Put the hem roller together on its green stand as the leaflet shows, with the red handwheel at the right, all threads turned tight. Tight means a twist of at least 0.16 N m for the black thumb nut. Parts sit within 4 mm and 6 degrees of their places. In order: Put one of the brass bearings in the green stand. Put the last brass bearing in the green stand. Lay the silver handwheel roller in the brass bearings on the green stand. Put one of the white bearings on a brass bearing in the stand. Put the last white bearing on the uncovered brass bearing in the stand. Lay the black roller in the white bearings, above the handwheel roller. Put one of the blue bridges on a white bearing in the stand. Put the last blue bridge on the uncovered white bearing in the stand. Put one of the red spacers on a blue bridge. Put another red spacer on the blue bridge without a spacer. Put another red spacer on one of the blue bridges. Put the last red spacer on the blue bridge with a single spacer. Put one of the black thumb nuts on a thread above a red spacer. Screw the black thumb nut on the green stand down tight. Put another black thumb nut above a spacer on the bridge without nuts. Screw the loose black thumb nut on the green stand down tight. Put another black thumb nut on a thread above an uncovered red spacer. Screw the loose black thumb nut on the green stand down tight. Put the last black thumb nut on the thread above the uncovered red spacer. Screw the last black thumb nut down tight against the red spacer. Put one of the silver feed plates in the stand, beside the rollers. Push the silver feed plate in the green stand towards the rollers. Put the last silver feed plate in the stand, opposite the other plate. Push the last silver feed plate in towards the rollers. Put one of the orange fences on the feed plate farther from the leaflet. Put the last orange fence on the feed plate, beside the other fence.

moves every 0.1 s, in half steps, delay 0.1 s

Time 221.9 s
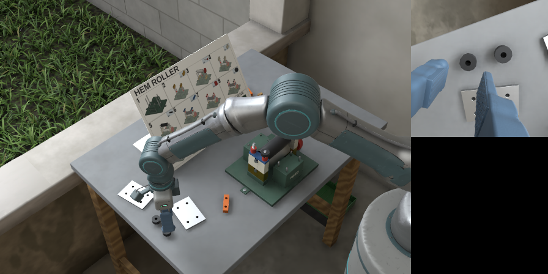C546 R467787445501600500485500599038e545670430

hold
hold
R502518500
R504538501
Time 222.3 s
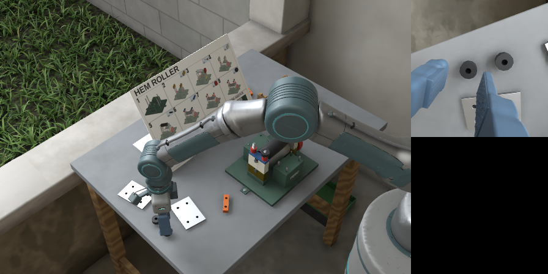C546 R466788444500600500486500599038e545671430

R504544499
R503534496
R503522494
R504516497
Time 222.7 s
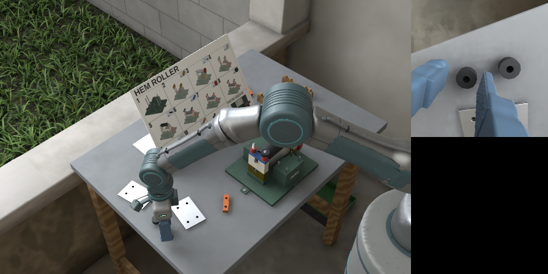C546 R466796444500600500486500599038e542676430

R504508499
R502504498
hold
hold
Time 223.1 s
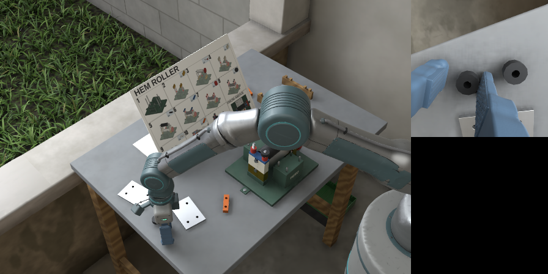C546 R466799443500600500486500599038e542677430

R504496501500500500462
hold
hold
R502496500
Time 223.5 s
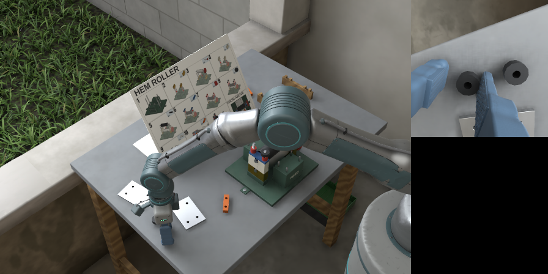C546 R466799443500600500486500599034e542677430

hold
hold
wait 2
R504474501500484500500
R506450503500466500500
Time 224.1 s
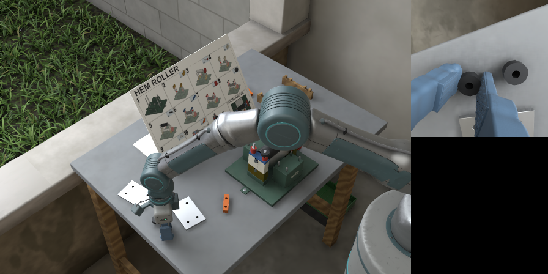C546 R466799443500600500486500599023e542677430

R513434506500444500500
R524434512500428500500
R532436518500418500500
R537438523500416500500
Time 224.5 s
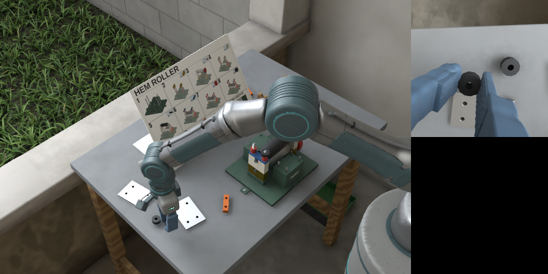C546 R468788445499600500451500587023e546669430

R542444527500416500500
R544446530500416500500
R549452532499416498500
R551454533499416498500
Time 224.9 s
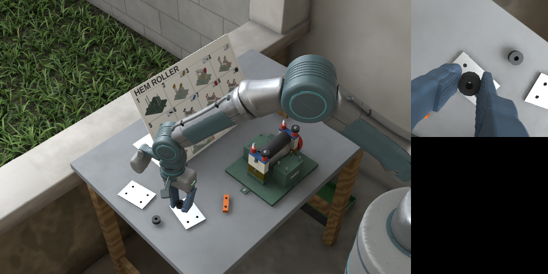C546 R476776450499600500410499543023e554658432

R552458534499416498500
R553458533500416500500
R554460534500416500500
R555460535500416500500
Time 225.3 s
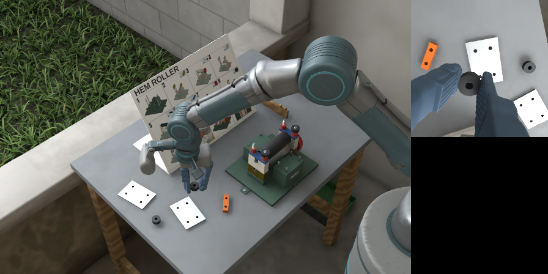C546 R487768457499600499401499484023e562649435

R555464537501416498500
R555466537501416498500
R556466535500416500500
R557468536500416500500
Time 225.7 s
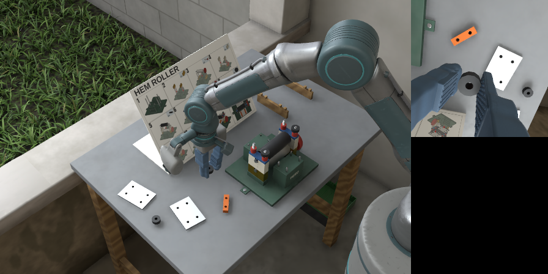C546 R497761465499600499429499430023e571642437

R559468538500416500500
R559472539499416498500
R558472539499416498500
R560476537502416498500
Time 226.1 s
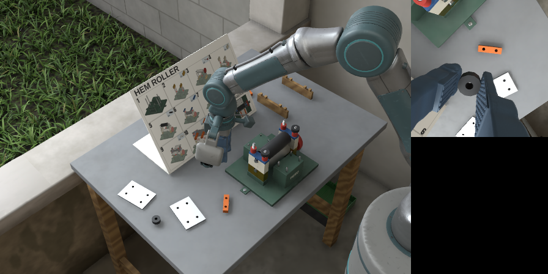C546 R509755473499600498482498402023e580637439

R559476538502416500500
R562480538500416500500
R562484540501416498500
R561490541501416498500
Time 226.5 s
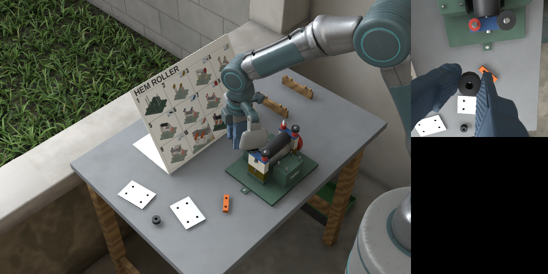C546 R521751481499600499542499409023e588632441

R557502537501418498500
R551512533501426499500
R536520522502440499500
R518522510500456500500
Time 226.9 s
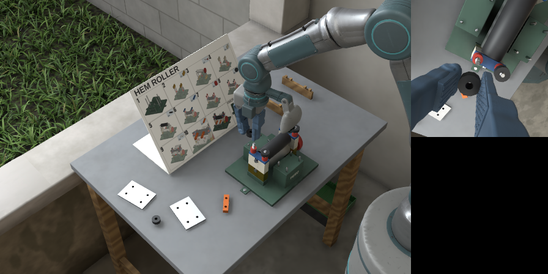C546 R532751489501600499585499447023e594631443

R507516501500476500500
hold
hold
R502496499
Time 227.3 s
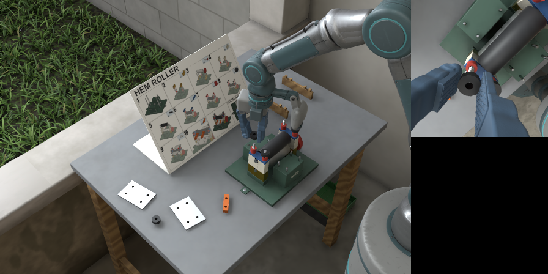C546 R535755490501600499594499466023e593631445

R502500499
R502510499
R502520499
R502520499
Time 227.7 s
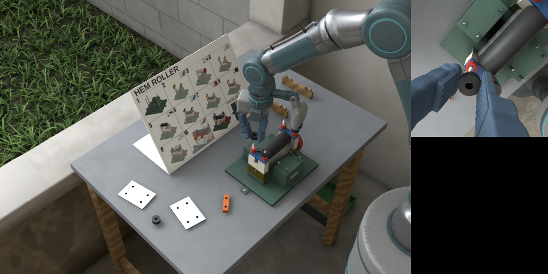C546 R535756490501600499594499465023e593632445

R502514499
R502510499
R502508499
R502510499
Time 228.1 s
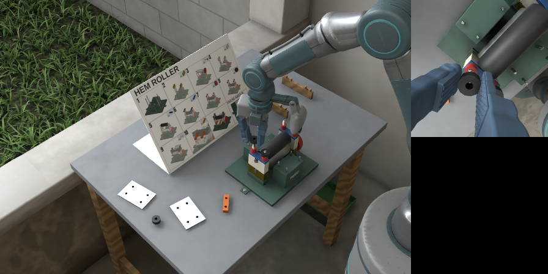C546 R535760490501600499594499465023e591633446

R502510499
R502506499
hold
hold
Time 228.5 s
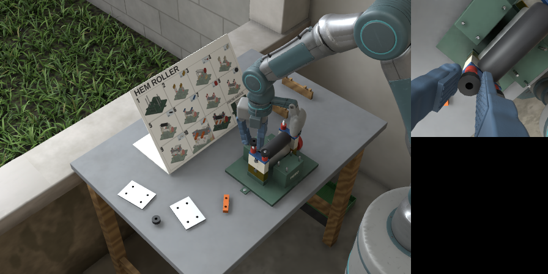C546 R535762490501600499594499465023e590634447

R502502499
R502508499
R502508499
R502504499502508499500
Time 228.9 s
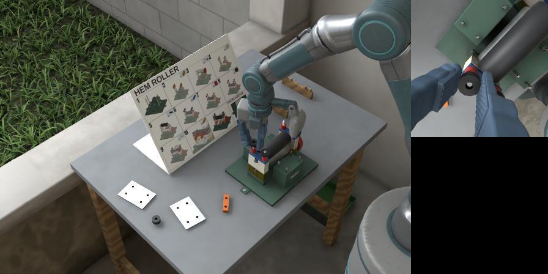C546 R535763490501600499594499465023e589634448

R500500496502550499500
R496498491500594500500
R493498492499618503500
R492498494500622503500
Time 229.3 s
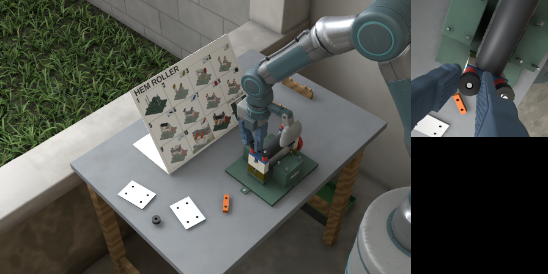C546 R534764489501600499569498428023e589635448

R491498496499624502500
R490498498499624502500
R490496500500624502500
R490496502500622502500
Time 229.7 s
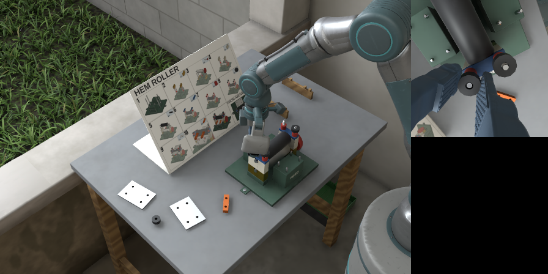C546 R532764488500600498487498401023e588635447

R491496506500622502500
R493496508501624502500
R495496509501624502500
R497496510502614501512
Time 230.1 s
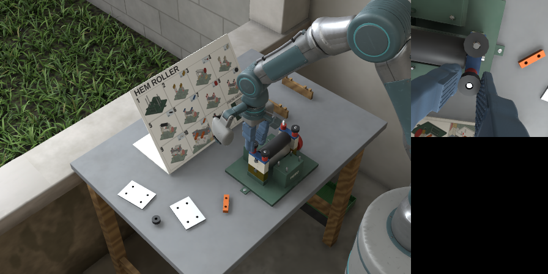C546 R529764490499600499414498448023e587636448

R497498507503574499500
R498498501502522499500
R499498494502458498500
R502496486500412498500
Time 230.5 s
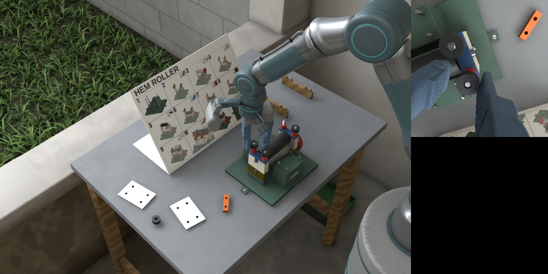C546 R528764491499600500401499485035e586636448

R505492485500390500500
R510488487500386500500
R514484490500386500500
R516484491500388500500
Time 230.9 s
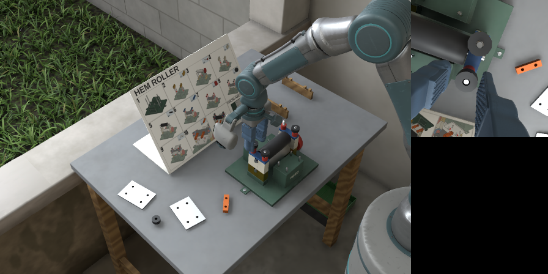C546 R529762488500600501440500420035e587635447

R518488494500388500500
R518492498499388498500
R518496502500388498500
R516498503500388498500
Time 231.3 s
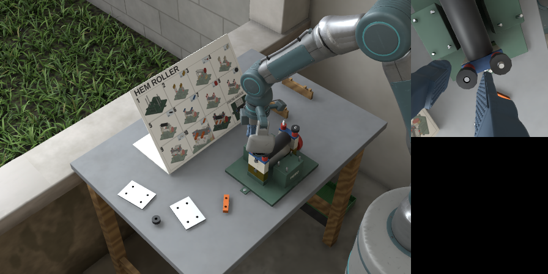C546 R533761487500600500517500402035e590633445

R517498507500388500500
R515496510500386500500
R513496513500386500500
R509498514502388499500
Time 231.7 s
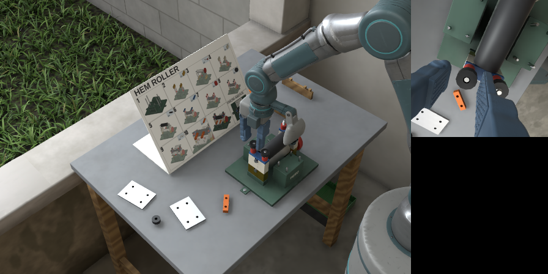C546 R535761489499600500584501446035e591633446

R505502513502388499500
R502506514502388499500
R499512514500388500500
R498516514500396500500
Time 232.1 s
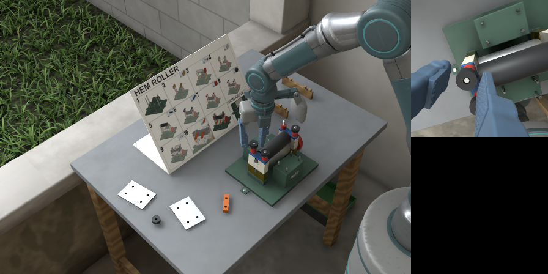C546 R536762492499600500597501524035e591633447

R499510508500432500500
hold
hold
R501498498
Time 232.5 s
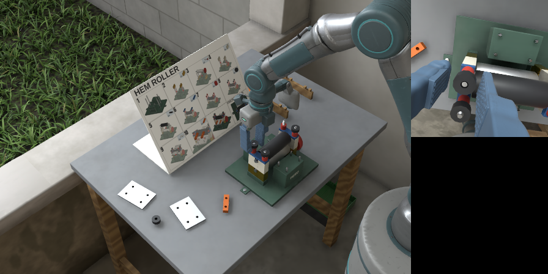C546 R535764494499600500580500560035e590635449

hold
hold
R498498496500500500465
R496498492500508500500
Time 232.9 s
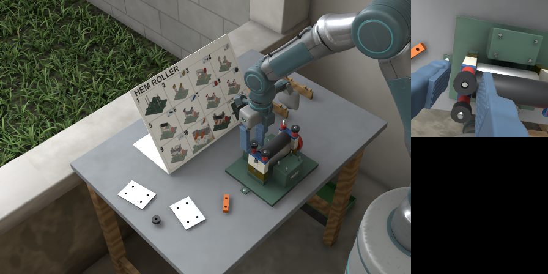C546 R535764494499600500580500560035e589635449

R497498490500550500500
R504496488500594500500
R503496486502618501500
R500496485499624502500
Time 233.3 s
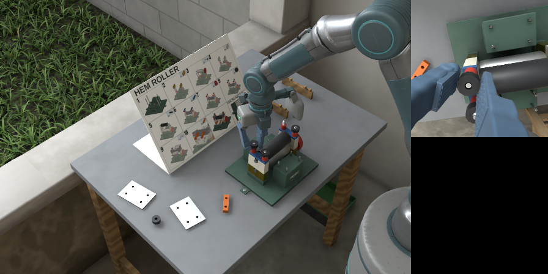C546 R535764492500600501598500520025e589635449

R497496486500626502500
R494496487498624502500
R491496488499624503500
R489496491499624503500
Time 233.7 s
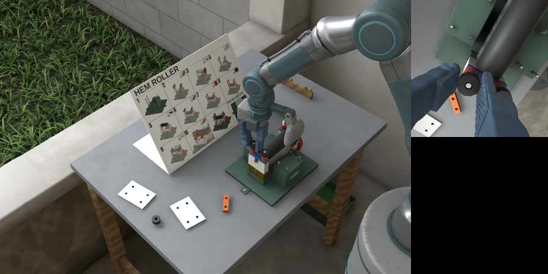C546 R534764489501600501577500436025e589634447

R489496495500624503500
R488496497501624503500
R487496500501624503500
R488496503502624502500
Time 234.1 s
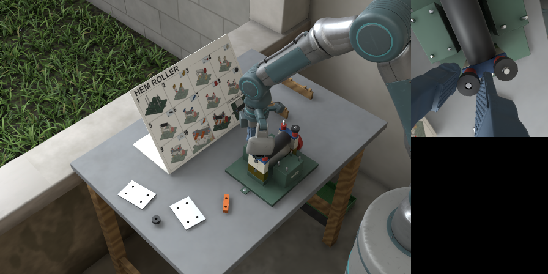C546 R532764488501600500498500400025e588635447

R489496506502624502500
R490496508503624503500
R492496510504622502500
R495496511501614501510
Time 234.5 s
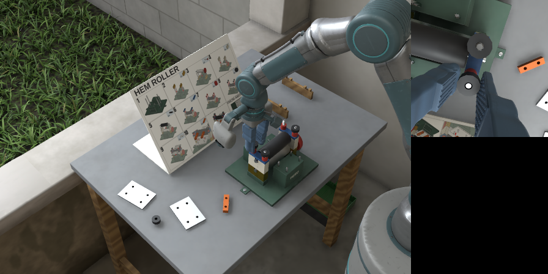C546 R529764489500600500420500440025e587636448

R496496507502574501500
R497496501502520501500
R497494493502454500500
R503494486500404500500
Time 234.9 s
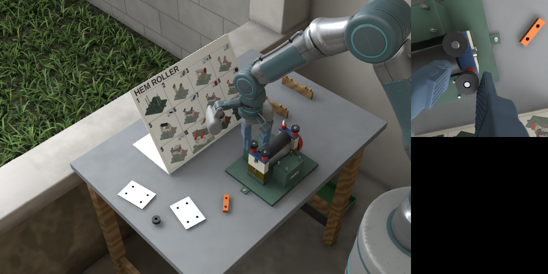C546 R528764490500600500403500475035e586636448

R510490484500380500500
R514486488500376500500
R517484491500376500500
R519486492500376500500
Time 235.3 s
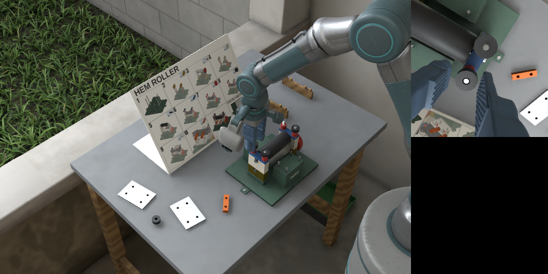C546 R530762488500600500455500411035e588635446

R518490498500376500500
R520496501500376498500
R520498506500378498500
R516498509501378498500
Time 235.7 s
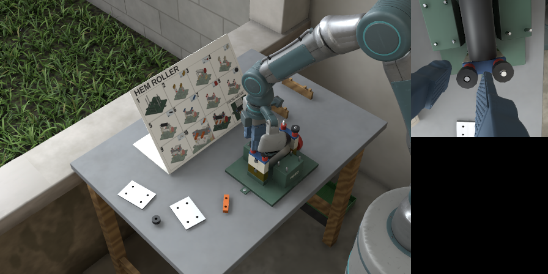C546 R533761487500600500542500409035e590633445

R513496513500376500500
R512498514500376500500
R507502514500378500500
R504506516502378499500
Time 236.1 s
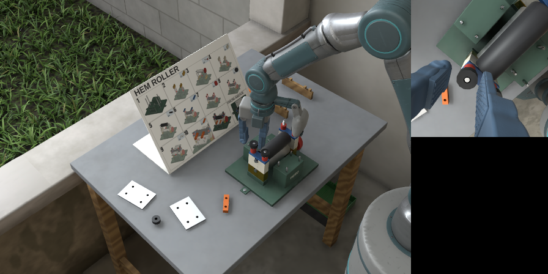C546 R536761490499600500597501476035e591633446

R500512516502376500500
R497514514502384500465
R494510506500426500500
R495502497500480500500
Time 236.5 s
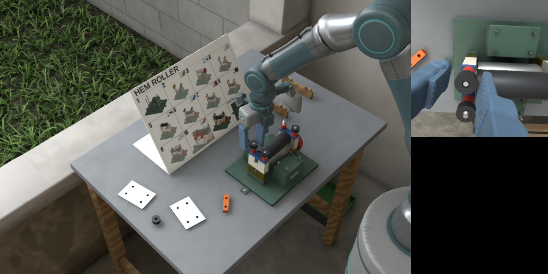C546 R535764493499600500583500556035e590635449

R500498490500546500500
R507496487500596500500
R504498484499620502500
R503498484499624502500
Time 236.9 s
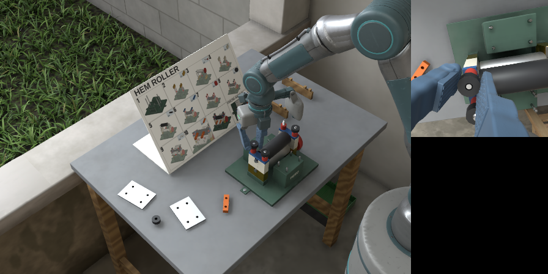C546 R535764492500600501598500520023e589635449

R499498484500626502500
R496498484498626502500
R493498488499624503500
R491496489499624503500
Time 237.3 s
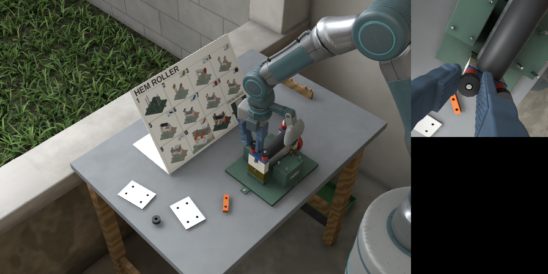C546 R534764490500600501576500436023e589634447

R488496492500624503500
R487496495501626503500
R486496498501626503500
R486496501502624504500
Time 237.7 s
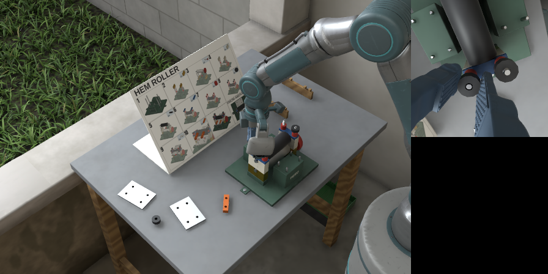C546 R532764488501600500497500400023e588635447

R486496504503624504500
R488496507501624504500
R490496511501624502500
R492496511501616501512
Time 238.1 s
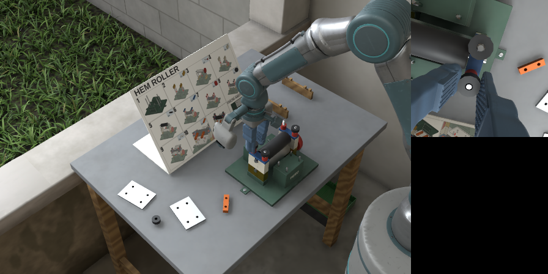C546 R530764489500600500421500439023e587636448

R493496508503576502500
R495496502504524501500
R495496495501456502500
R503494486500406500500
